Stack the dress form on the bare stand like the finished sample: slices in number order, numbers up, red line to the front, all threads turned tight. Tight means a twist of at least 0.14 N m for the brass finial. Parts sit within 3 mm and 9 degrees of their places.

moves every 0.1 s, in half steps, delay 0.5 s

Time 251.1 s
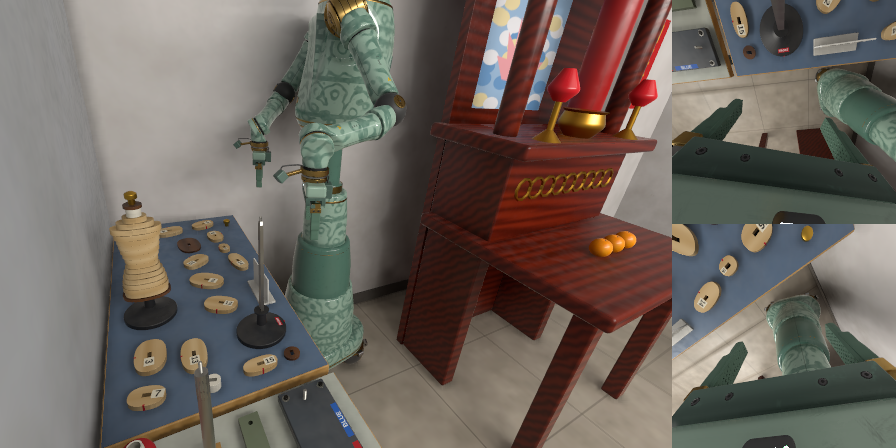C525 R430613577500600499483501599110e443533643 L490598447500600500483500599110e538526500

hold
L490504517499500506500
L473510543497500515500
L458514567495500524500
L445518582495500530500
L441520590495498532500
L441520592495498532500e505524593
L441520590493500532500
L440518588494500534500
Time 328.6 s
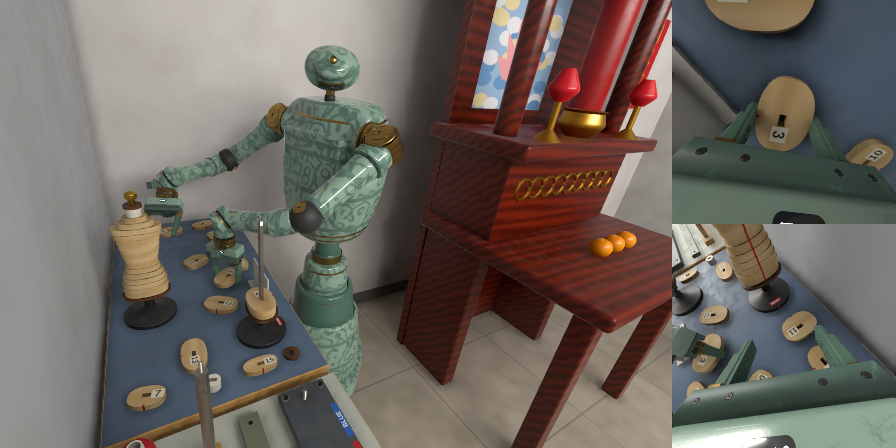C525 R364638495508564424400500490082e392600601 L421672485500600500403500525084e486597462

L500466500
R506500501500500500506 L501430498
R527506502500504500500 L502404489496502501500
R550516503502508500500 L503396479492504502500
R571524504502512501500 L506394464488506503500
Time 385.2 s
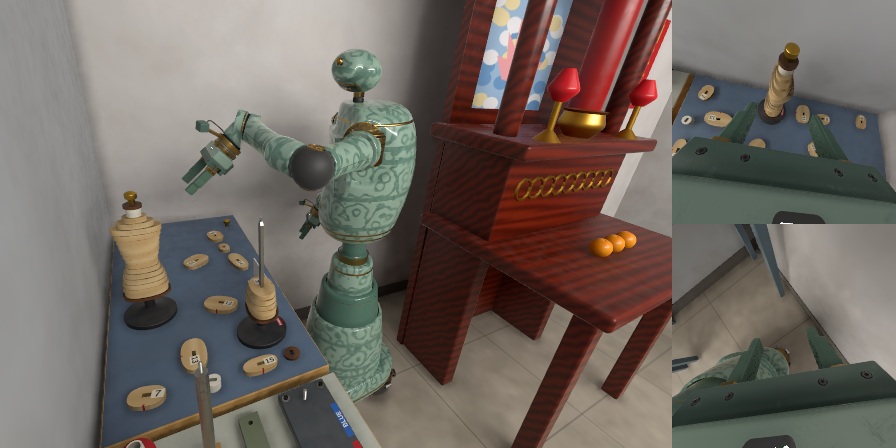C525 R471692625450587499497500600062e563612622 L399580464433569472458496591073e474550425

B527498427
B525498432
B523498438
B521499444
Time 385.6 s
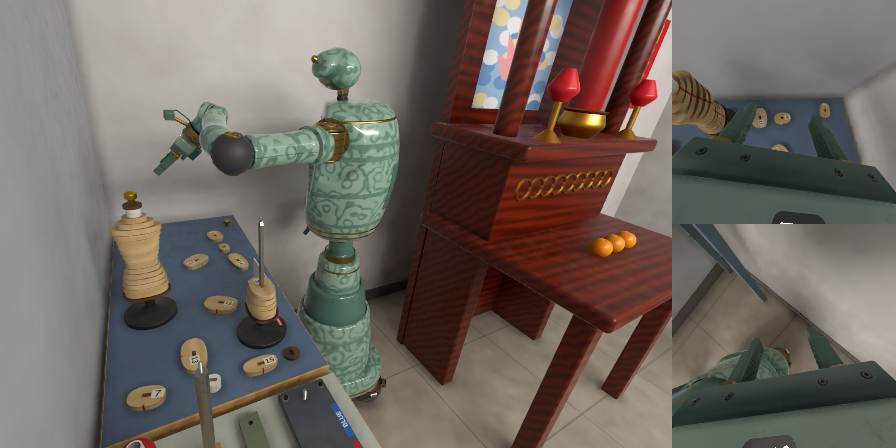C525 R477692638451587511522500598062e566612613 L368580500428569490482496598073e431550443

B518499450
B515499458
B513499467
B510500474
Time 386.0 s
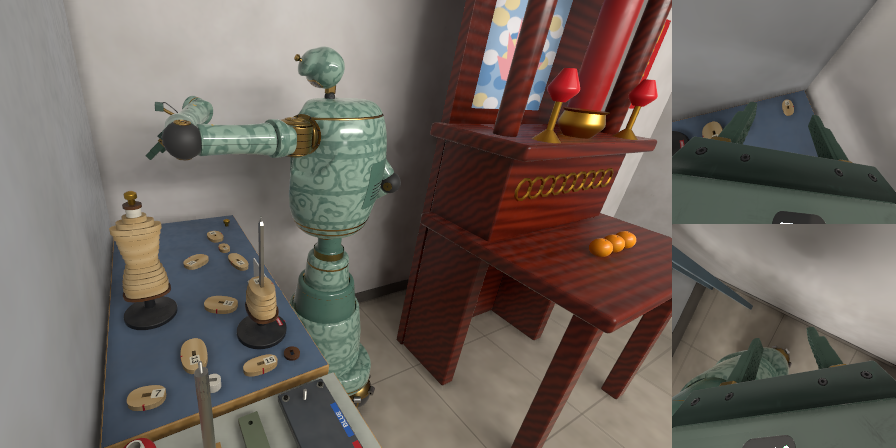C525 R485692648455587521542500591062e566612604 L349580536428569505503496600073e400550466

B506500483
hold
hold
hold
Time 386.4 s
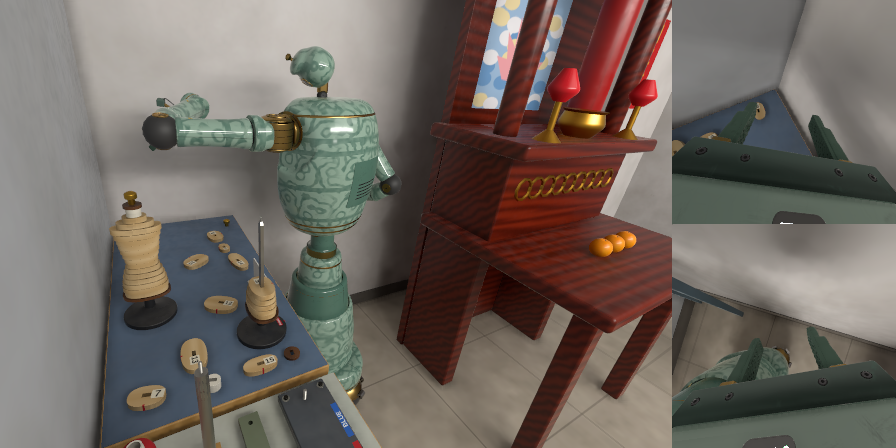C525 R492692653458587527554500584062e566612599 L341580561429569515517496598073e382550483

hold
hold
L488518484500490500500
L476538469500478500500
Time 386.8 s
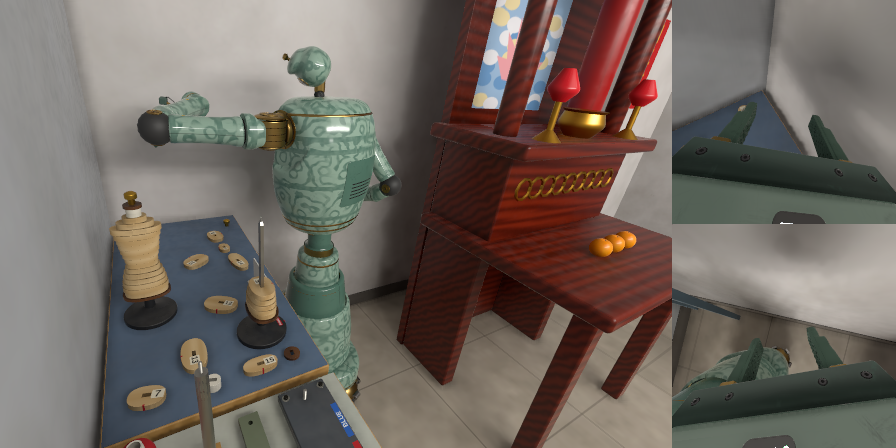C525 R494692655459587529558500582062e566612598 L339580569430569518522496598073e379550488

L469566464500474500500
L471590466498474500500
L476602469498476500500
L481602472500478500500
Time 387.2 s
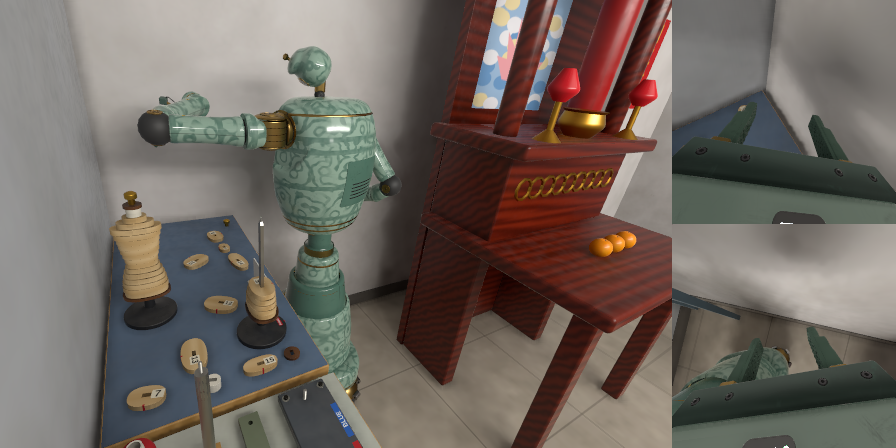C525 R494692655459587529558500582062e566612598 L339580569430569518521496598073e379551487

L483604473500480498500
L483606473498480499500e496532517
L484606477498482500500e495532524
L485604479498482500500
